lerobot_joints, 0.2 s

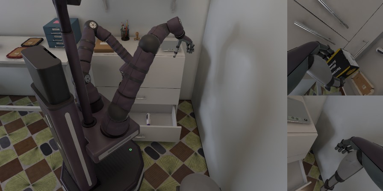R joints -23 28 3 84 -49 51 52, 696 -80 928, 0 0 -100, 99 -10 0, 114, tips 15 -24 137, 21 109 141, 4 109 141, -13 110 136, -28 111 118. L joints 25 34 35 128 79 -69 -64, 441 243 606, -13 18 -98, -78 -62 -1, 66, tips 15 -7 140, 21 -88 141, 4 -88 141, -12 -88 136, -28 -85 121. Torso joints 287. Camera -332 -806 1517, 53 58 -62, 74 -68 0
{"right_j1.pos": -23.4, "right_j2.pos": 28.2, "right_j3.pos": 3.2, "right_j4.pos": 84.4, "right_j5.pos": -49.0, "right_j6.pos": 50.6, "right_j7.pos": 51.7, "right_grip.pos": 100, "right_thumb_x.pos": 15.1, "right_thumb_y.pos": -24.4, "right_thumb_z.pos": 137.4, "right_index_x.pos": 21.1, "right_index_y.pos": 109.2, "right_index_z.pos": 140.6, "right_middle_x.pos": 3.9, "right_middle_y.pos": 109.5, "right_middle_z.pos": 140.5, "right_ring_x.pos": -12.6, "right_ring_y.pos": 110.0, "right_ring_z.pos": 135.9, "right_little_x.pos": -28.1, "right_little_y.pos": 111.1, "right_little_z.pos": 118.1, "left_j1.pos": 25.1, "left_j2.pos": 34.2, "left_j3.pos": 35.3, "left_j4.pos": 128.4, "left_j5.pos": 79.3, "left_j6.pos": -68.9, "left_j7.pos": -64.1, "left_grip.pos": 58, "left_thumb_x.pos": 15.5, "left_thumb_y.pos": -6.9, "left_thumb_z.pos": 140.2, "left_index_x.pos": 21.3, "left_index_y.pos": -87.8, "left_index_z.pos": 140.6, "left_middle_x.pos": 4.3, "left_middle_y.pos": -88.1, "left_middle_z.pos": 140.9, "left_ring_x.pos": -12.3, "left_ring_y.pos": -88.1, "left_ring_z.pos": 136.0, "left_little_x.pos": -27.7, "left_little_y.pos": -84.7, "left_little_z.pos": 120.8, "t1.pos": 287.3}

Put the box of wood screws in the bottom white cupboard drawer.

{"right_j1.pos": -23.4, "right_j2.pos": 28.2, "right_j3.pos": 3.2, "right_j4.pos": 84.4, "right_j5.pos": -48.9, "right_j6.pos": 50.6, "right_j7.pos": 51.6, "right_grip.pos": 100, "right_thumb_x.pos": 15.1, "right_thumb_y.pos": -24.4, "right_thumb_z.pos": 137.4, "right_index_x.pos": 21.1, "right_index_y.pos": 109.2, "right_index_z.pos": 140.6, "right_middle_x.pos": 3.9, "right_middle_y.pos": 109.5, "right_middle_z.pos": 140.5, "right_ring_x.pos": -12.6, "right_ring_y.pos": 110.0, "right_ring_z.pos": 135.9, "right_little_x.pos": -28.1, "right_little_y.pos": 111.1, "right_little_z.pos": 118.2, "left_j1.pos": 24.7, "left_j2.pos": 44.8, "left_j3.pos": 31.7, "left_j4.pos": 127.3, "left_j5.pos": 69.8, "left_j6.pos": -71.9, "left_j7.pos": -56.1, "left_grip.pos": 45, "left_thumb_x.pos": 15.9, "left_thumb_y.pos": -36.9, "left_thumb_z.pos": 135.1, "left_index_x.pos": 20.3, "left_index_y.pos": -70.2, "left_index_z.pos": 138.5, "left_middle_x.pos": 4.2, "left_middle_y.pos": -78.5, "left_middle_z.pos": 139.1, "left_ring_x.pos": -12.3, "left_ring_y.pos": -84.1, "left_ring_z.pos": 135.7, "left_little_x.pos": -27.7, "left_little_y.pos": -84.6, "left_little_z.pos": 120.8, "t1.pos": 287.4}
